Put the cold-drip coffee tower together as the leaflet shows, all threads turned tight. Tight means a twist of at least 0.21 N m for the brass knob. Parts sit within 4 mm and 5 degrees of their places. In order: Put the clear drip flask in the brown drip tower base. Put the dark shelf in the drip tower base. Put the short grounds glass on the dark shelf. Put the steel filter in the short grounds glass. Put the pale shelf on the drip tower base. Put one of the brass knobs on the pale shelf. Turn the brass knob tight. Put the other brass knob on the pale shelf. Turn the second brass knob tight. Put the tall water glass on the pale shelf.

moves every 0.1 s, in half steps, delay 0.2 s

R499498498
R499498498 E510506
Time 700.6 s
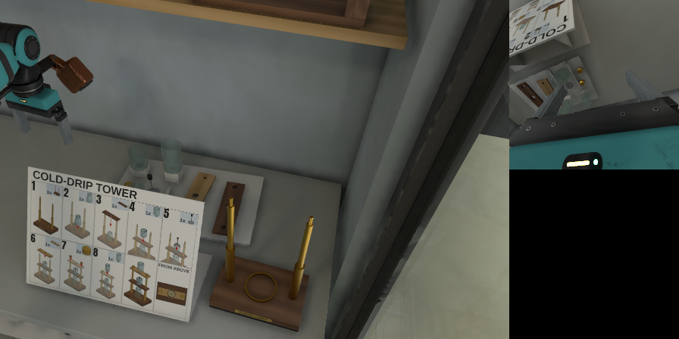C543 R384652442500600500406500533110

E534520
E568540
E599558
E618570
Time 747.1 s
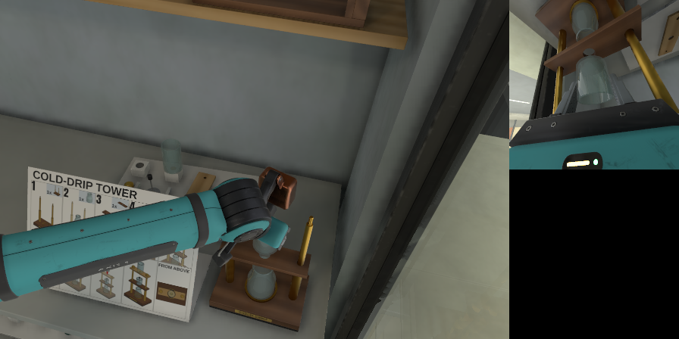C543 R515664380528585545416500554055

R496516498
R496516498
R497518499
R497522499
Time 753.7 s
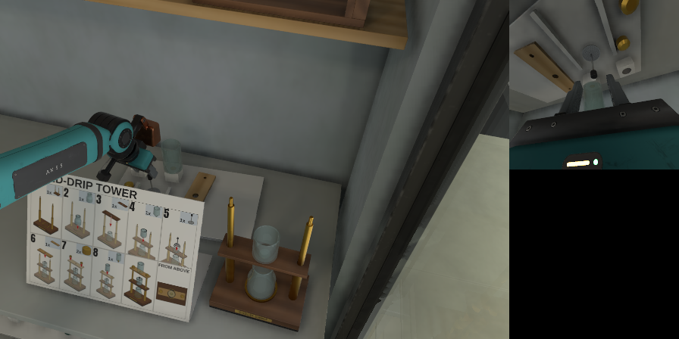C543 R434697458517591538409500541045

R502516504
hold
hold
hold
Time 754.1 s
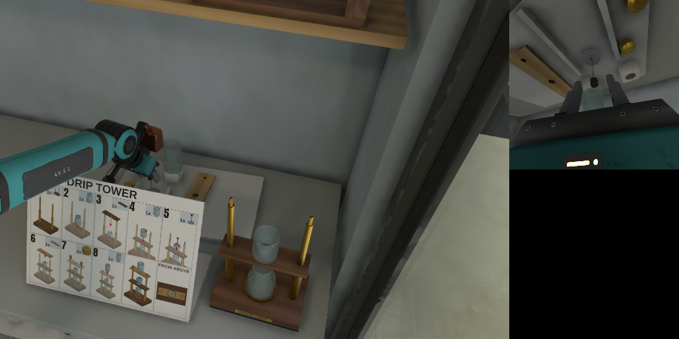C543 R435703459517591538409500541045

R499498498500500500462
hold
hold
hold
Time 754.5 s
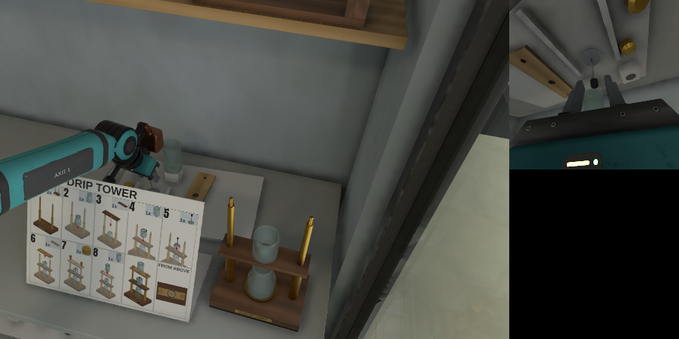C543 R435703459517591538409500541016

hold
hold
R499496498500500500495
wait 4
R500476500
R503454497
R519428485500504500500
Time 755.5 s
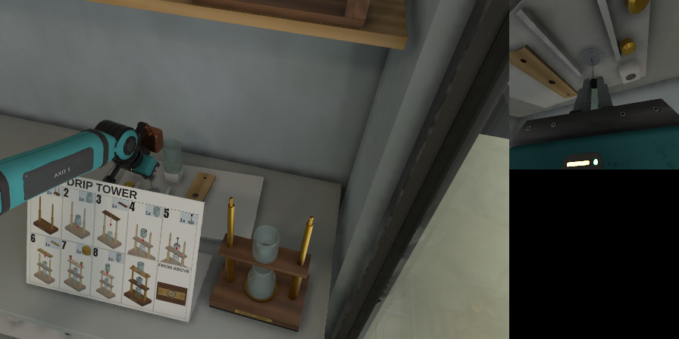C543 R435703459517591538409500541012

R541412470500510500500
R565408455500514500500
R581410442500516500500
R591414432500516500500
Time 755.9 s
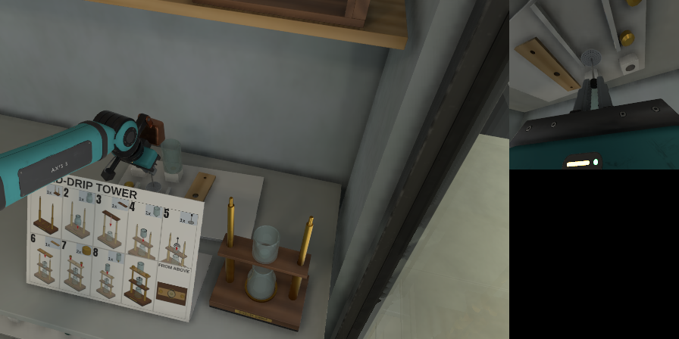C543 R439691456518591538410500544012

R595414427500516500500
R595418424499514498500
R594420424499514498500
R592422420499512498500
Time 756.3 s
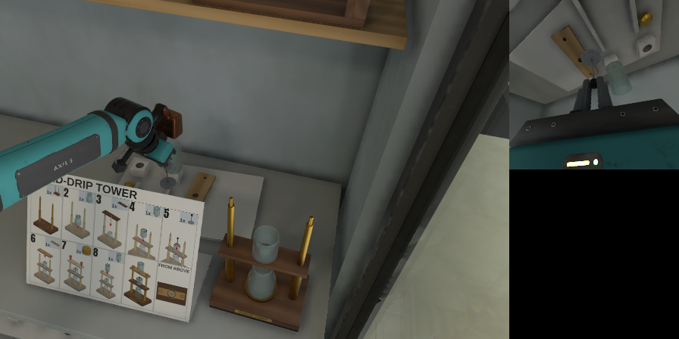C543 R454677445521591536414499552012

R593422419499510498500
R591424417499508498500
R591426413499506498500
R589428411499506498500
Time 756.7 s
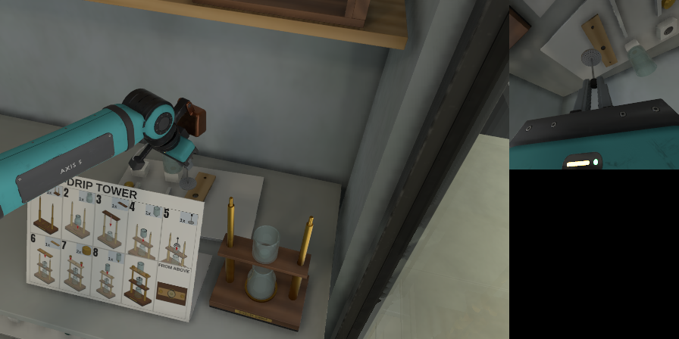C543 R470664432524591534418500557012

R588432407
R587436405500506500500
R585440403500506500500
R583442398500506500500
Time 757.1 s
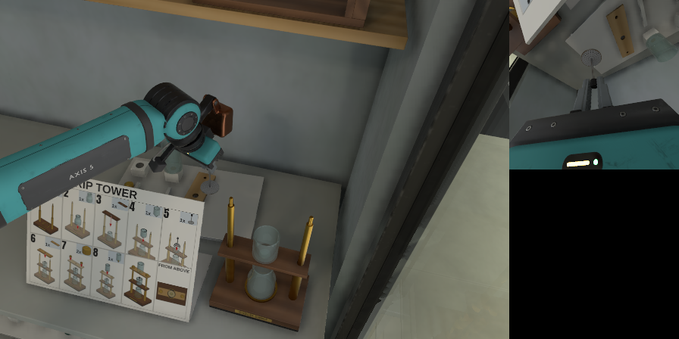C543 R486653418525591534420500560012

R581446395499506498500
R579450390499506498500
R576456387499506498500
R572466386500506497500
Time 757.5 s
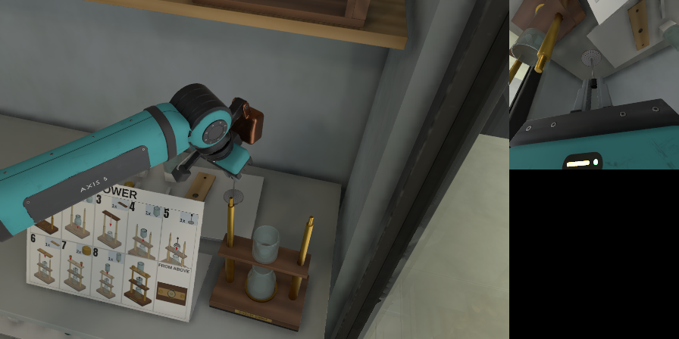C543 R500644401526591533422500562012

R565480390
R546504420500504500500
R524524454
R509528482
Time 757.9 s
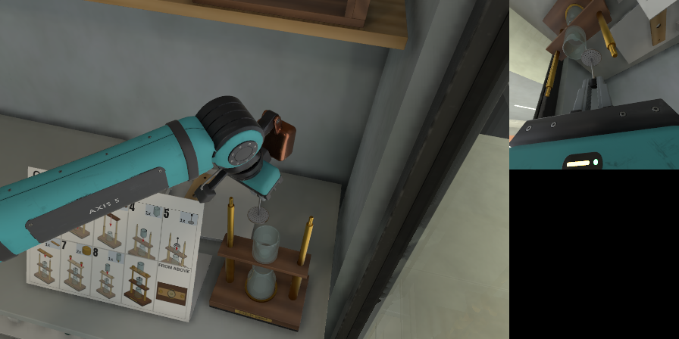C543 R512639382527591533424500564012

R500518494
R497508497
hold
hold
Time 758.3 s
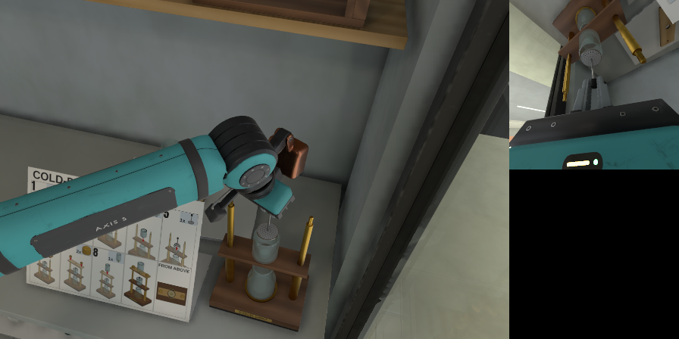C543 R515643378527591532424500565012

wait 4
R496496498
R494496500
hold
hold
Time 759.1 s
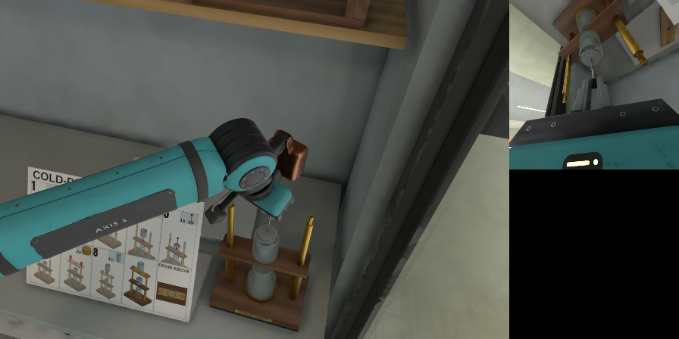C543 R514643378527591532424500565012

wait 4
R499504498
R499510498
R500516500
R499518498
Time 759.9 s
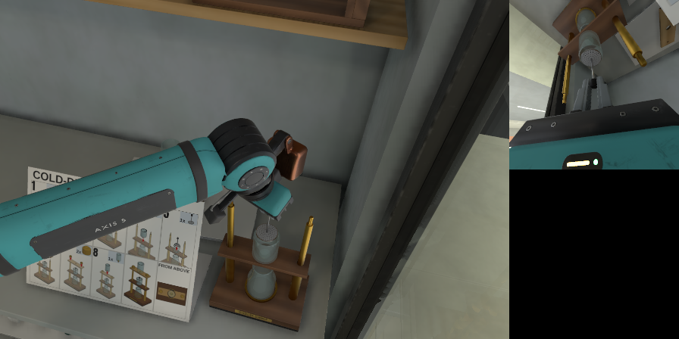C543 R514644379527591532424500565012

R499524498
R496534498
R496544498
R497550500
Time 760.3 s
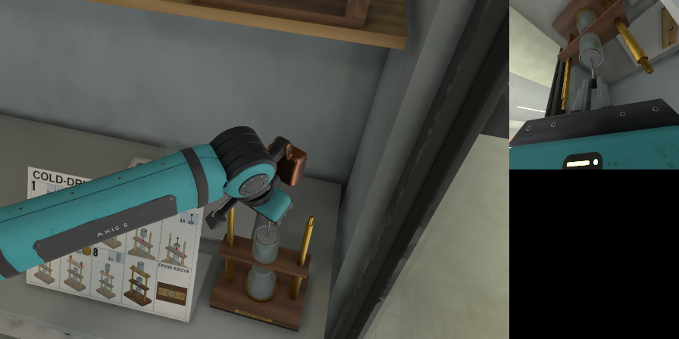C543 R515649379527591532424500565012

R496550498
R499544498
R496534498
R497524497
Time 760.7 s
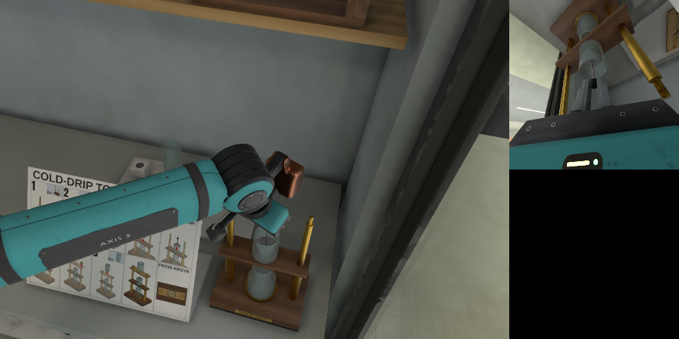C543 R514657379527591532424500565012

R496514498
hold
hold
hold
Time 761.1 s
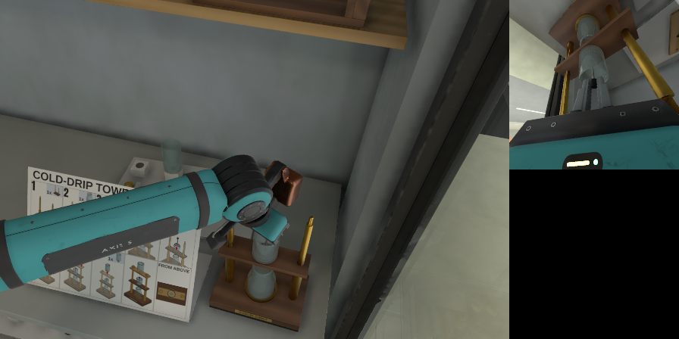C543 R514661379527591532424500565012

R499498498500500500520
hold
hold
hold
hold
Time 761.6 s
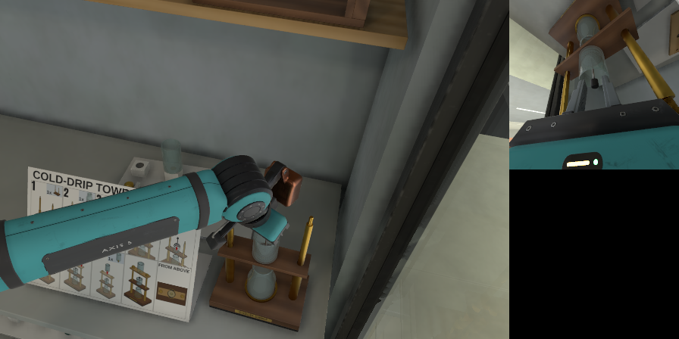C543 R514661379527591532424500565032

hold
R495474497
R494454500497500500500
R504440520491494502500
R510444549481490506540
R503476578472484510540
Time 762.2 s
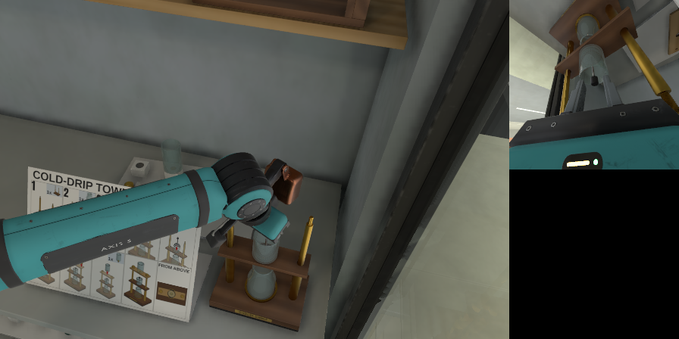C543 R514657378527591531424500565032

R483512599469482512540
R457540602470482513520
R440554598472482513500
R430562589475484513500
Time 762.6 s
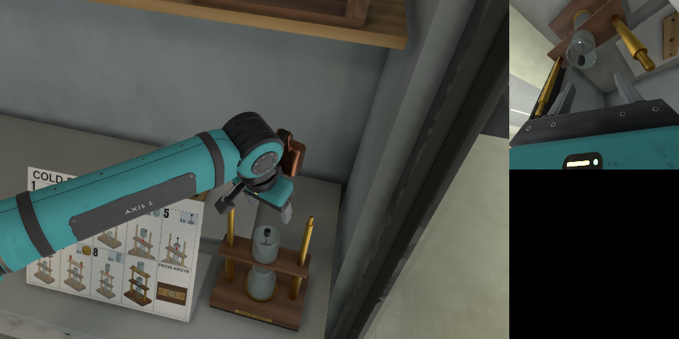C543 R514654391519596519418505558081

R426568584477484512500
R423570582480486512500
R421570580479486512500
R420570583482486512500
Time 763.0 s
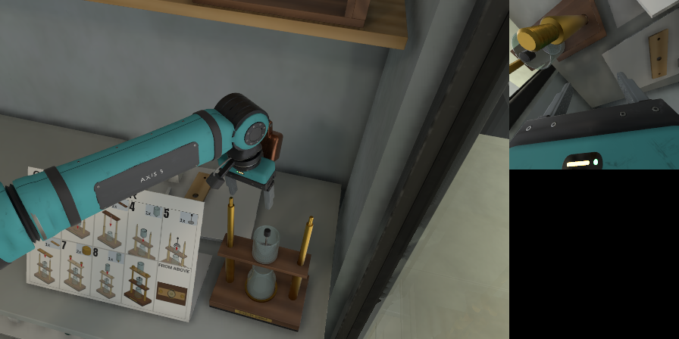C543 R503665407511599506413507549081

R421570582481488512500
R421570581484488512500
R423568580484488512500
R422568580485488511500
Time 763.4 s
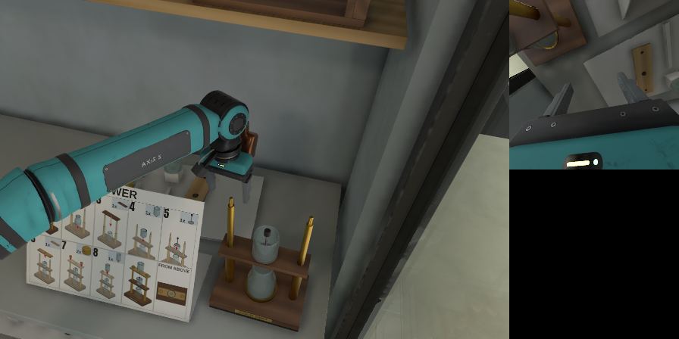C543 R490678421505600495409506541081

R422570583485490511500
R421570583487490511500
R424572582487492511500
R431576574489492510500
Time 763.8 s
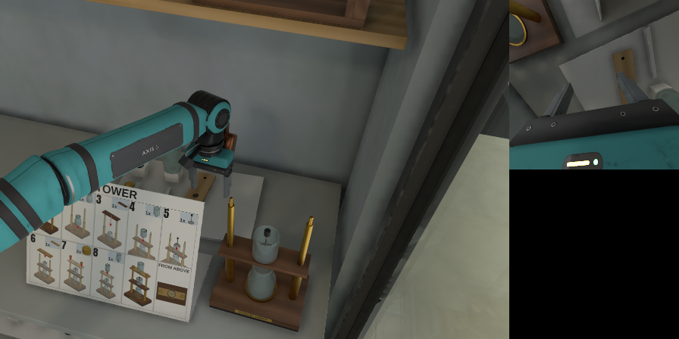C543 R478690435499599486406504535081

R442580560491494510500
R461574540
R478556522
R490534507
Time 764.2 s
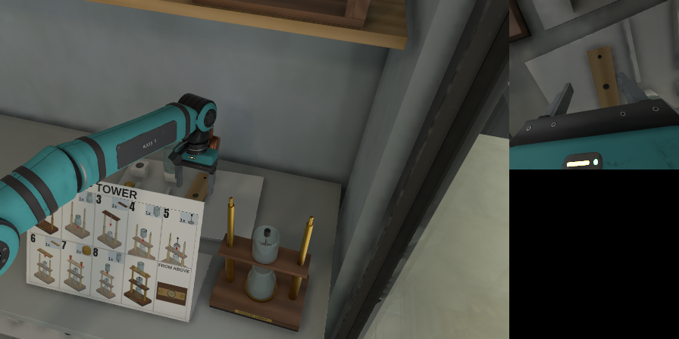C543 R467703447494598479405501530081

hold
hold
hold
hold
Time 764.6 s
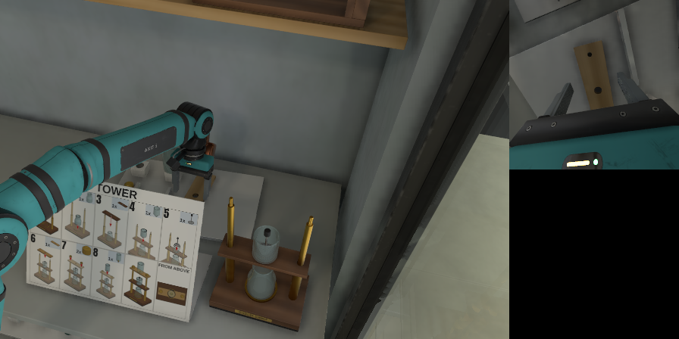C543 R465709449493597479405500530081

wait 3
R497512499
R497528499500498500500
R497542499
R497544499
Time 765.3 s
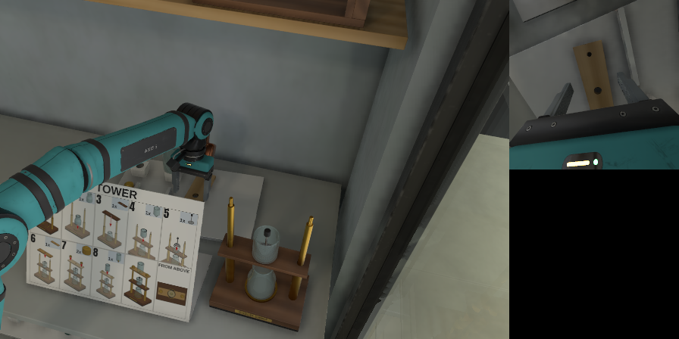C543 R465711449493597479405500530081

R498538499
R498526499
R498514499
R498506499
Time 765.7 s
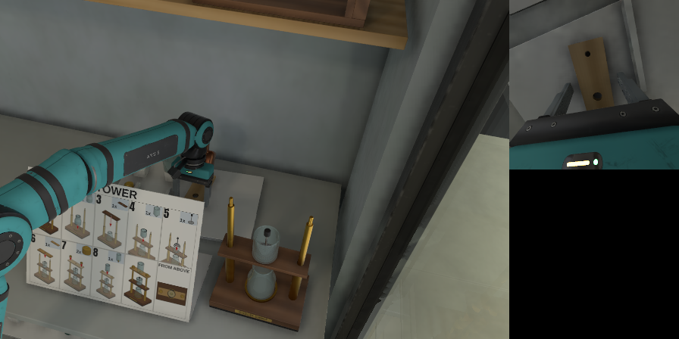C543 R465718449493597479404500529081

hold
hold
hold
R498496501500500500467
hold
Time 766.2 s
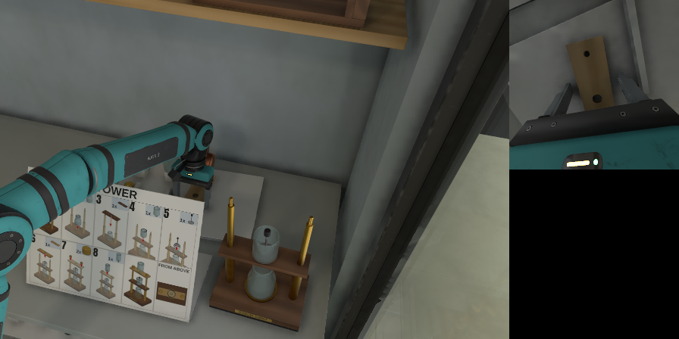C543 R465719448493597479404500529081

hold
R499498498
hold
hold
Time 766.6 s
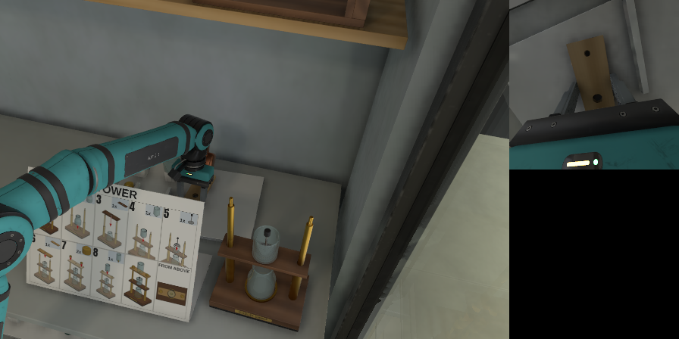C543 R465719449493597479404500529057

hold
R498476499
R499454496
R507426488502494499500
R518410476502486499500
R535400456504474499500
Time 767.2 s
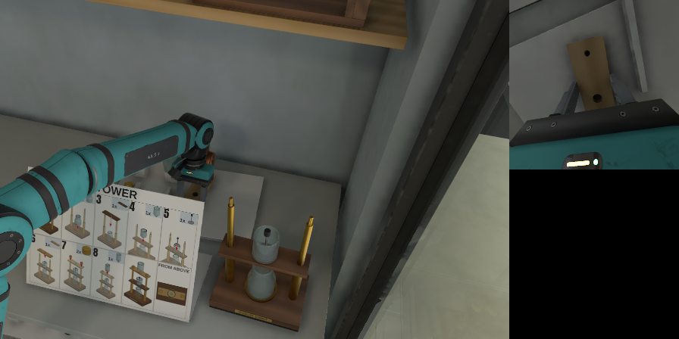C543 R465715448493597479404500529057

R548396439504466501500
R557396427506458501500
R559396423506456501500
R560398423504454500500
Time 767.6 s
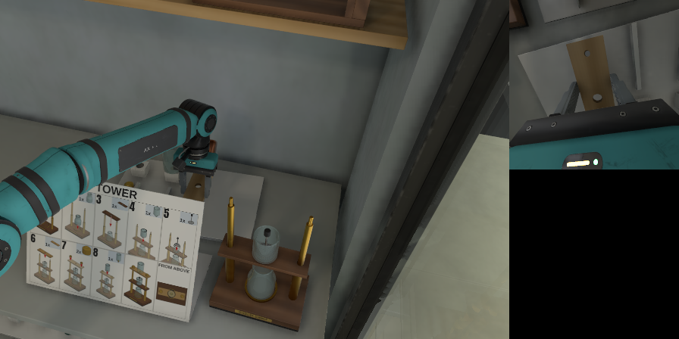C543 R471699441496598480401499514057

R561398423504454498500
R560396423502454498500
R561396421502454498500
R561396423502454498500
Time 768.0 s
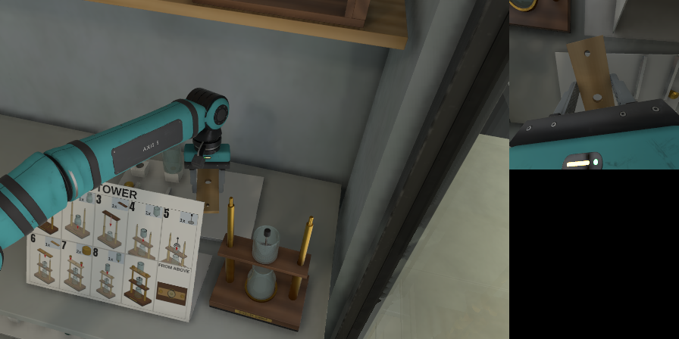C543 R482682428501599483401499488057

R561398424502454498500
R561396424501454498500
R559396422501454498500
R560398422499452497500
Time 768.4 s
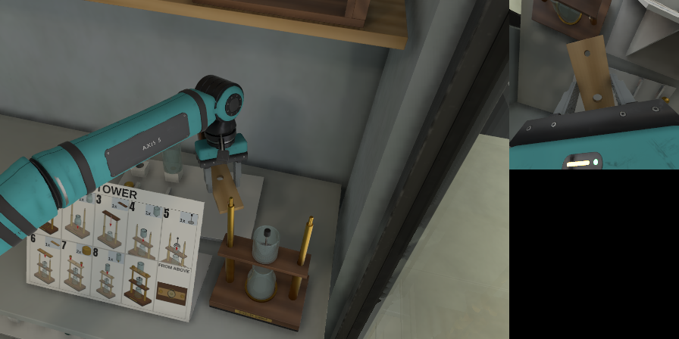C543 R493666416506599486408500461057

R560400419499450497500
R561404416498448496500
R563408412498446496500
R565414408497442495500
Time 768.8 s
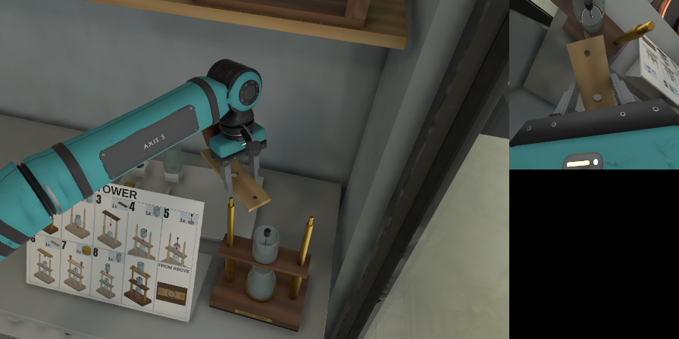C543 R503649403510599488422500437057

R565422403496438493500
R563442400494434492500
R558464403494436492500
R540496431494454494500
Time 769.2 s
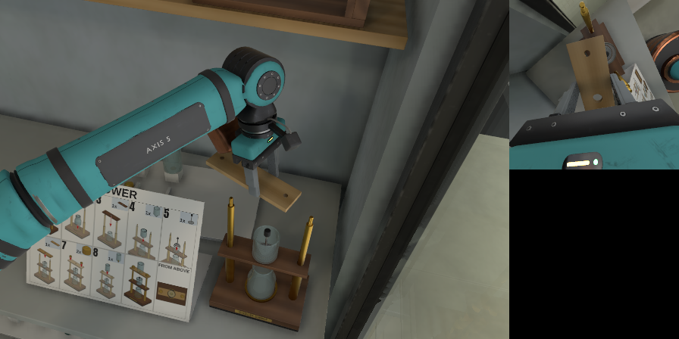C543 R514635387516598492448501414057

R521520461497474497500
R506526487
R499520496
hold
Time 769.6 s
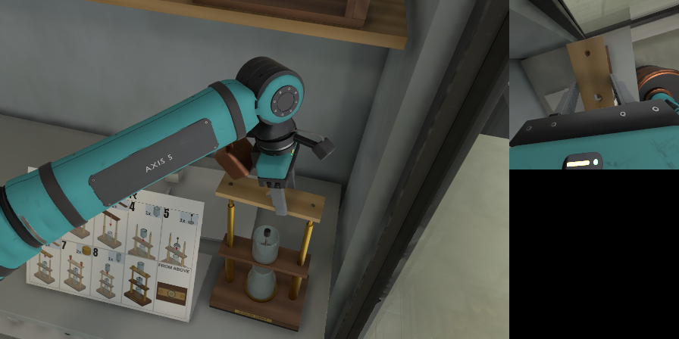C543 R521635377521598494472500404057

hold
hold
hold
hold
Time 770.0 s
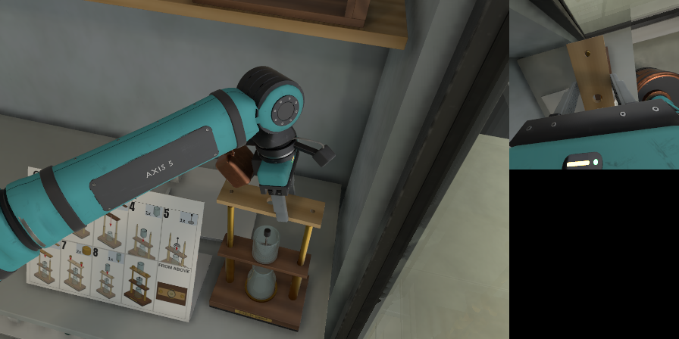C543 R521637376521598494472500404057

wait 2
R498502499
R498510499
R498514499
R496514499
R496508499
hold
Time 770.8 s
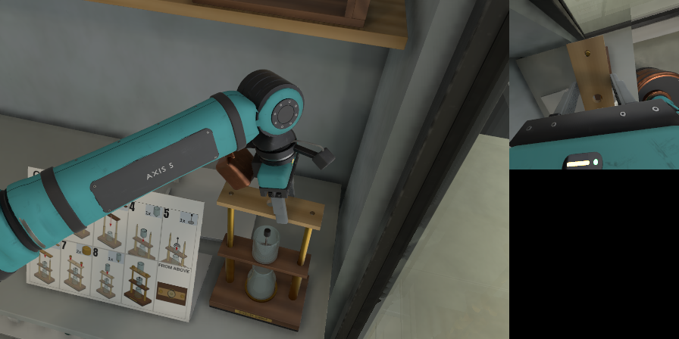C543 R521639376521598494472500404057

hold
hold
R498508499
R498518499
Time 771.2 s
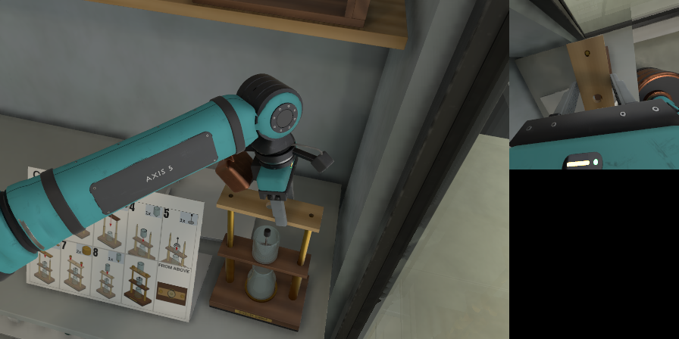C543 R521640376521598494472500404057

R498522499
R498518499
R498510499
hold
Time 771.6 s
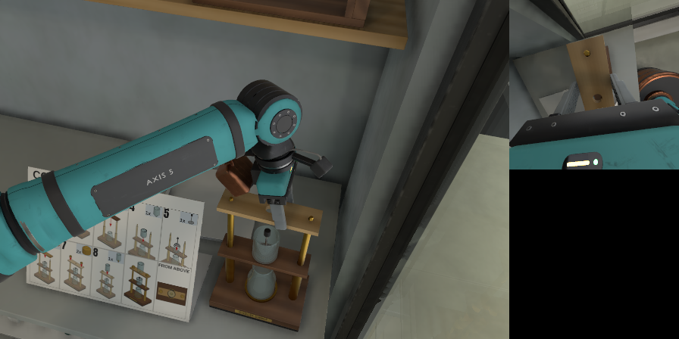C543 R521644376521598494472500404057

hold
R498498499500500500519
hold
hold
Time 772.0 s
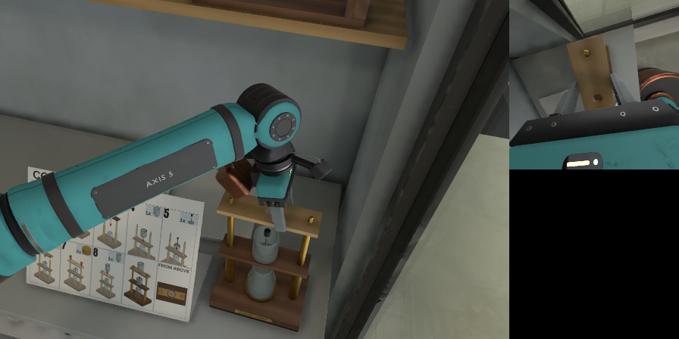C543 R521644376521598494472500404071

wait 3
R496474499
R490452503
R466434518
R438434537501498502476
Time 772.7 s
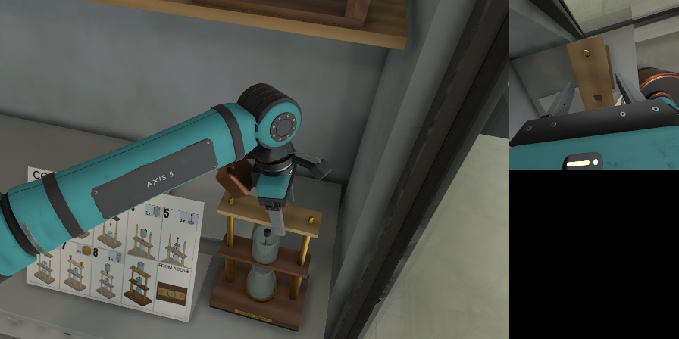C543 R521643376521598494472500404076

R408448556501498504500
R393468568502498506500
R386490576502498508500
R385504578503496510500
